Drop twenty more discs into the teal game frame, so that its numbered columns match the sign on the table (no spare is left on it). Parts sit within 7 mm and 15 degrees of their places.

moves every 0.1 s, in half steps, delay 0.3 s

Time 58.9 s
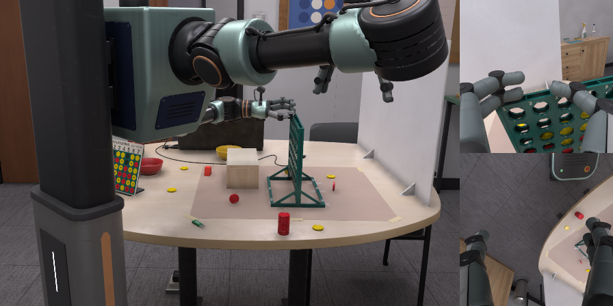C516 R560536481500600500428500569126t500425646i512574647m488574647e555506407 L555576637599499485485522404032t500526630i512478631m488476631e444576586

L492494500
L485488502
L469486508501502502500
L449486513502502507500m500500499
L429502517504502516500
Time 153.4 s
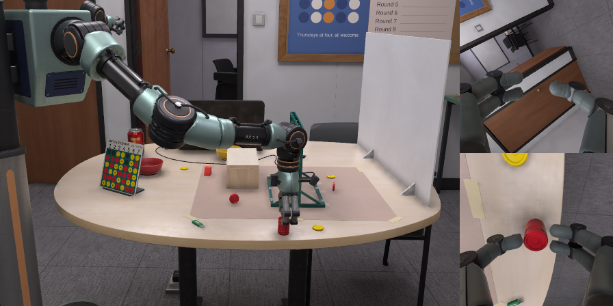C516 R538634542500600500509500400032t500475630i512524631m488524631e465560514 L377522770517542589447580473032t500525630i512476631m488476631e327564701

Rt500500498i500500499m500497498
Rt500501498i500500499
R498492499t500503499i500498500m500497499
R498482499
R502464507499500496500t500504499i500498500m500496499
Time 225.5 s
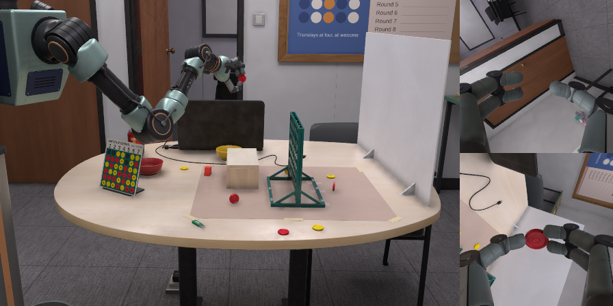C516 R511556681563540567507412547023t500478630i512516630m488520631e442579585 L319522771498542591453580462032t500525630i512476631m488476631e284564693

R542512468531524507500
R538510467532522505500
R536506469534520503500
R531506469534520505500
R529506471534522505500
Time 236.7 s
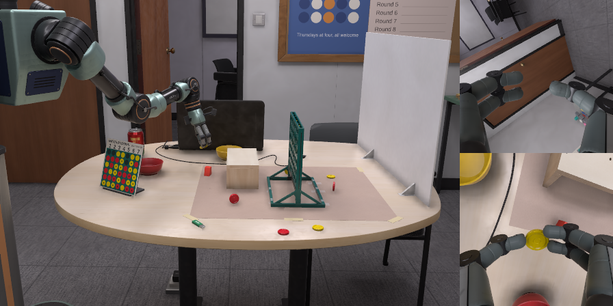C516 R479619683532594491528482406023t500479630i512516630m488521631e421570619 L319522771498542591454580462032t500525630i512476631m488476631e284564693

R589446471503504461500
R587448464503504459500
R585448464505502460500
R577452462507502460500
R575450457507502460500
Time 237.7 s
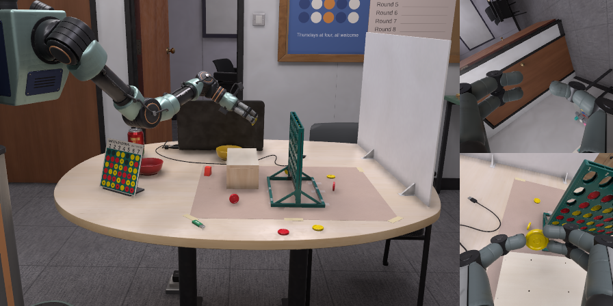C516 R525590668585552491505474404022t500479630i512516630m488521631e431574609 L319522771498542591454580462032t500525630i512476631m488476631e284564693

R564444443503496459500
R564452443502494463500
R560464448501494467500
R553482461501496475500
R538504475500498485500
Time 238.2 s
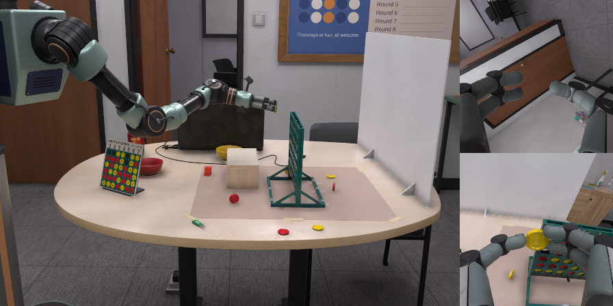C516 R543576655598519494499478403022t500479630i512516629m488521631e437578596 L319522771498542591454580462032t500525630i512476631m488476631e284564693

R522512488500498494500
hold
R501498496
R499498498
R499498498
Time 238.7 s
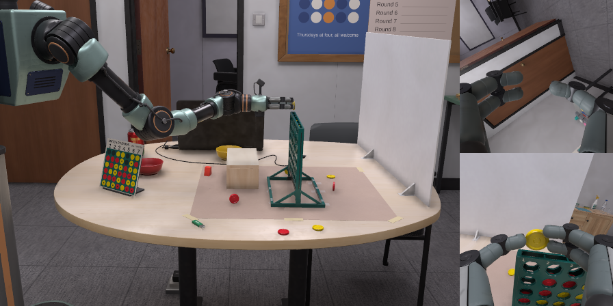C516 R555573646600500498498478402022t500479630i512516629m488521631e443577588 L319522771498542591454580462032t500525630i512476631m488476631e284564693

R498500499
R498504499499502502500t500506497i500499500
R498508501
R498508499
R499508498
R499508498
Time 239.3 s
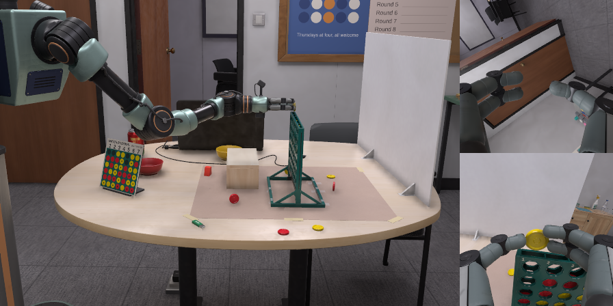C516 R555574646600501498498478402022t500479630i512516630m488521631e443577589 L319522771498542591454580462032t500525630i512476631m488476631e284564693

R499506498
hold
R499498498
hold
hold
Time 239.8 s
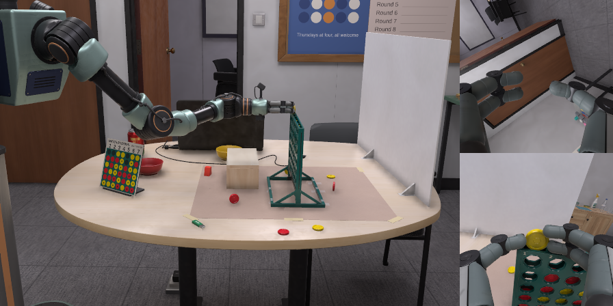C516 R555576646600501497498478402022t500479630i512516630m488521631e442577589 L319522771498542591454580462032t500525630i512476631m488476631e284564693

R499496498t500503499m500496498
R498494499t500500499i500499500m500499500
Rt500498500i500502500m500502500
R497494497t500497500i500503500m500503500
R490488497502502501500t500496500i500506500m500505500
R481484495501502502500i500506500m500502499
R468484487502502509500i500505500
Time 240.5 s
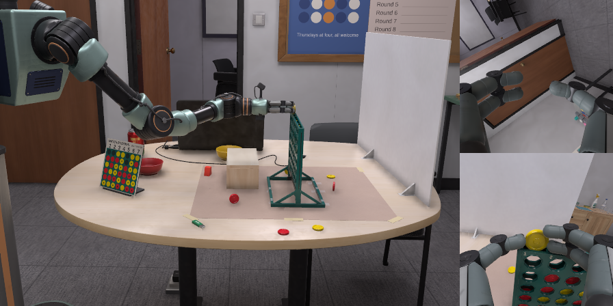C516 R555576646600501497498478402024t500478629i512516630m488521631e442577589 L319522771498542591454580462032t500525630i512476631m488476631e284564693

R459490476501504517500
R455508469501502527500i500502501
R456526465500500535500
R462536466500498537500
R466538467502498538500
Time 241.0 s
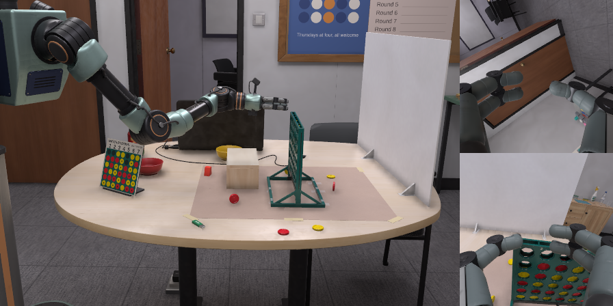C516 R548573643599510495497479402032t500474629i512523630m488524630e440580586 L319522771498542591454580462032t500525630i512476631m488476631e284564693

R466540466502498538500t500501500
R465538461502496538500
R464534459502496538500
R464532457502496538500
R463534454502496538500
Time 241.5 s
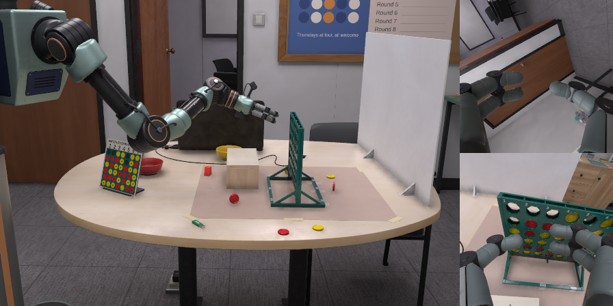C516 R538585635590543498507481402032t500475629i512524631m488524630e441582574 L319522771498542591454580462032t500525630i512476631m488476631e284564693

R462534452500498537500
R461536447499498539500
R463536448497498539500
R463538446497498539500
R465540448497500539500
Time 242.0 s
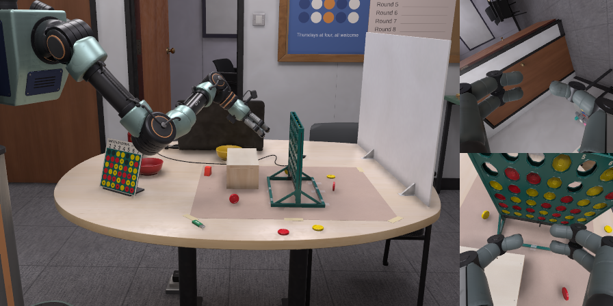C516 R527595623571570501516485402032t500475629i512524631m488524630e447578558 L319522771498542591454580462032t500525630i512476631m488476631e284564693

R463542446497500539500
R463542448497500539500
R462540450497498539500
R462538452497498539500
R461538454497496539500
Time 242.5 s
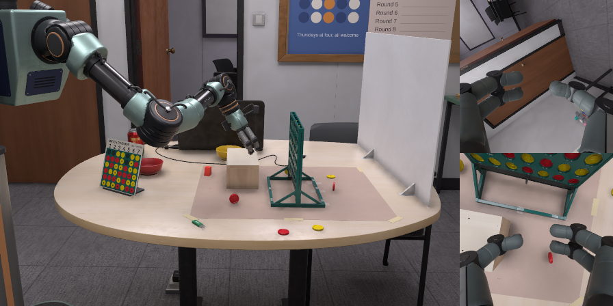C516 R517606610544590500521489403032t500475629i512524631m488524630e454567542 L319522771498542591454580462032t500525630i512476631m488476631e284564693

R462540458500496537500
R467544464501496534500
R471546469501498527500
R479542479501498519500
R487536488
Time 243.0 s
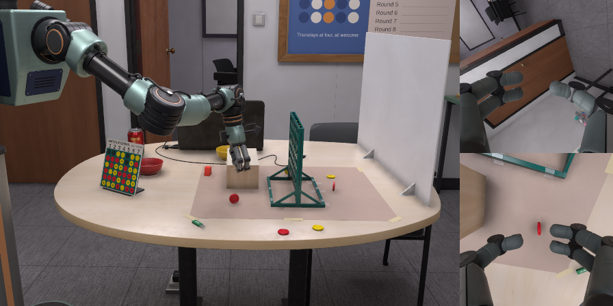C516 R507618598511599499526496404032t500475629i512524631m488524630e457557532 L319522770498542591454580462032t500525630i512476631m488476631e284564693

R495520496501500502500
hold
R498498499500500500500
R499496498
R499502498t500504500i500496500m500496500
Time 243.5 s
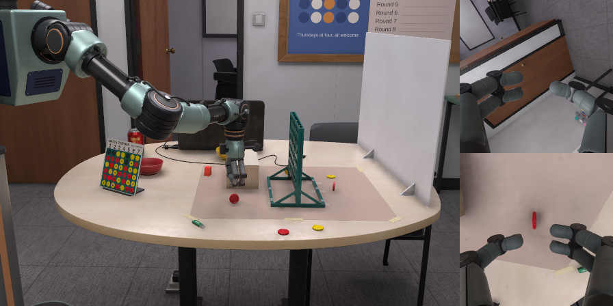C516 R503627595500600500528500404032t500475629i512524631m488524630e455559532 L319522771498542591453580462032t500525630i512476631m488476631e284564693

R500526500500506500500t500505500i500495500m500495500
R499550504501510498500i500495500
R499556504501508498500t500498500i500499500m500500501
R499546502t500500499i500498499m500499499
R498532499500502500500t500501500i500499500m500498500
R498518499t500501499i500498499m500498499
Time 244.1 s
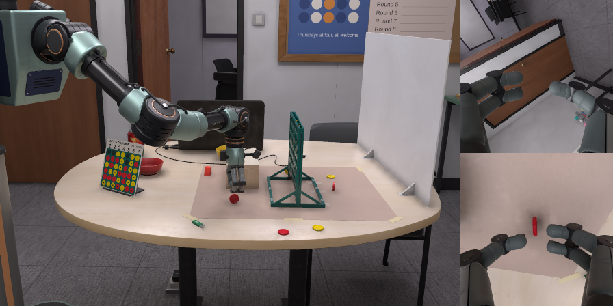C516 R503634595500600500524500403023t500480629i512519631m488520630e453564534 L319522770498542591453580462032t500525630i512476631m488476631e284564693

R498508499t500504499i500495499m500496499
Rt500501500i500499500m500499500
Rt500503499i500498499m500498499
Rt500500501i500502501m500501501
Rt500503501i500497501m500497501
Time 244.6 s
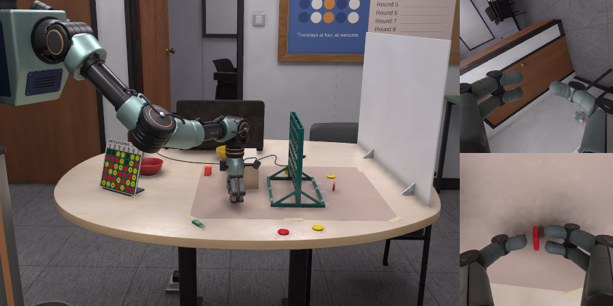C516 R503641596500600500522500403019t500481628i512516630m488517630e450569538 L319522770498542591454580462032t500525630i512476631m488476631e284564693

R501496498t500504501i500496501m500496501
Rt500505500i500495500m500495500
Rt500504500i500495500m500495500
Rt500503500i500495500m500495500
Rt500503500i500495500m500495500
Rt500503500i500495500m500495500
Rt500499500i500499500m500499500
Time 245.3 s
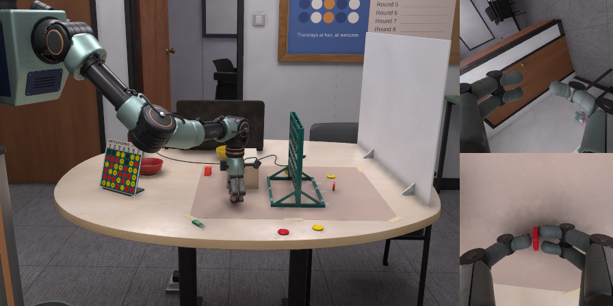C516 R503641596500600500522500403009t500486629i512512631m488512631e450569538 L319522770498542591454580462032t500525630i512476631m488476631e284564693

Rt500501499i500499499m500499499
Rt500503497i500497497m500498497
Rt500505496m500497497
R501486498t500505497m500497498
R500472500i500496498m500497499
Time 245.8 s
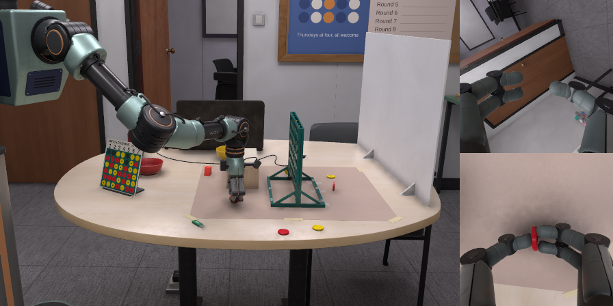C516 R503640596500600500522500403004t500487630i512508631m488509631e450569538 L319522770498542591454580462032t500525630i512476631m488476631e284564693

R503454505501496498500t500504499
R502438515502492499500m500496499
R508418531503482497500
R511410549505474495500
R513412566508468494500
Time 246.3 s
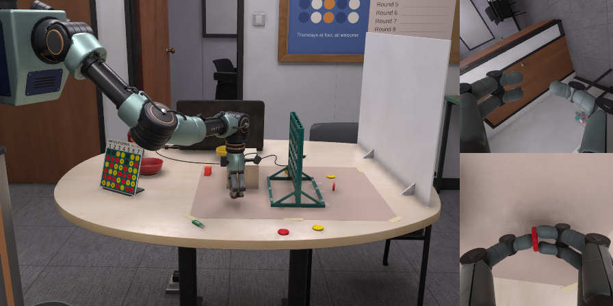C516 R504636596500600500523500403002t500489628i512508630m488509630e452567537 L319522770498542591454580462032t500525630i512476631m488476631e284564693

R512418574508464494500
R511426580508464494500
R512430584510464494500
R509434586510466494500
R506434589508466492500
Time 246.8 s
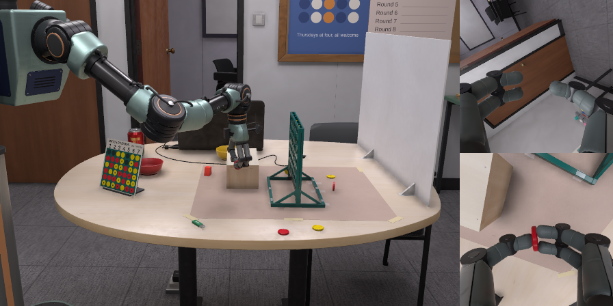C516 R507615610504600506546503411002t500488629i512508630m488508630e457564543 L319522770498542591453580462032t500525630i512476631m488476631e284564693

R504438588507468491500
R506436591507466491500
R506434591507464491500
R506436591505462489500
R506440589504464487500
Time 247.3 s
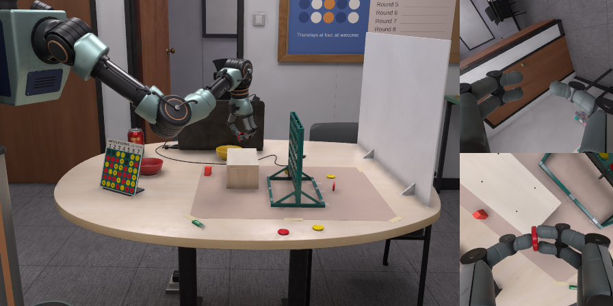C516 R510597633507599515571506430002t500488629i512508630m488508630e458567567 L319522770498542591454580462032t500525630i512476631m488476631e284564693

R506440589504464487500
R503438584502464484500
R499434577502466484500
R494438559502472486500
R493444540501480490500
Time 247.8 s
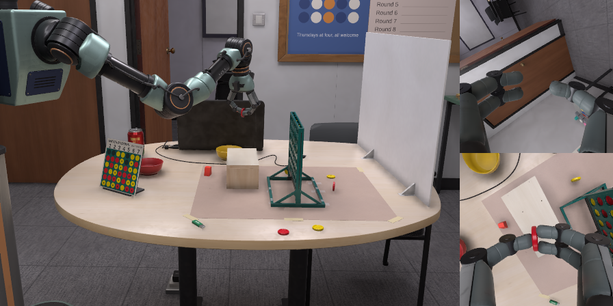C516 R512581658510597521590500457002t500488629i512508630m488508630e457559593 L319522771498542591454580462032t500525630i512476631m488476631e284564693

R495464519500490494500
hold
hold
hold
hold
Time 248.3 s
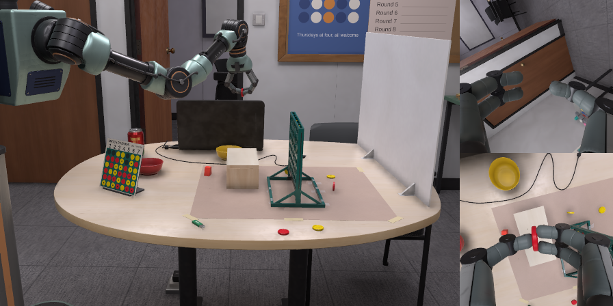C516 R512567672515596524597491478002t500488629i512508630m488508630e455549607 L319522771498542591454580462032t500525630i512476631m488476631e284564693

hold
B498495502
B495487505
Ri500497499m500496498 B492477508
B488467510
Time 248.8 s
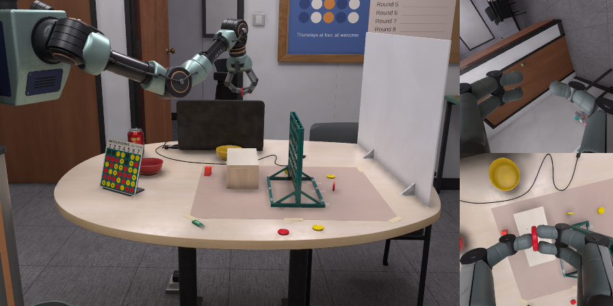C516 R512567672515596524597491478002t500488629i512508630m488508630e455550607 L319522771498542591454580462032t500525630i512476631m488476631e284564693

B485459513
B482452516
B481446518
B479440520
B477436522
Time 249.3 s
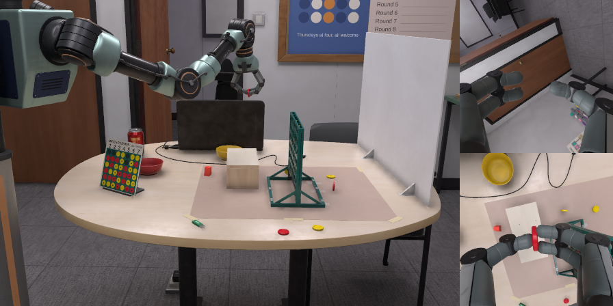C516 R519567665514596525598491482002t500488629i512508631m488508630e463550599 L322522757495542591455580461032t500525630i512476631m488476631e289564680

B476434522
B476434522
R499498498 B477433522
B478437521
R498500499500498500500 B479441519
